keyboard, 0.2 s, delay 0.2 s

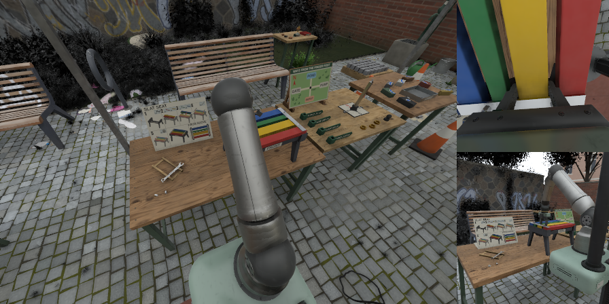R 68 619 655, -2 100 -1, 39 0 -92, 57. Camera 862, 0 75 67, 100 0 0

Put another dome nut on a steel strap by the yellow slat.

> r3 x10
